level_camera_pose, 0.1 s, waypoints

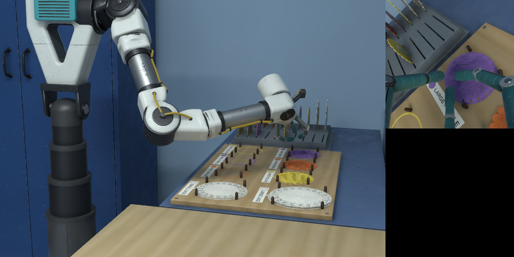R 345 434 1839, 37 63 68, 9 71 -70, 18, tips 0 -16 199, 13 7 199, -13 8 200. Base. Camera 1300, 0 22 98, 100 0 0
R586608710537563568509571430018t500500500i500500500m500500500 B500500500

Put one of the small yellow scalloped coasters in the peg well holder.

R586605717535561571536562430019m500499500
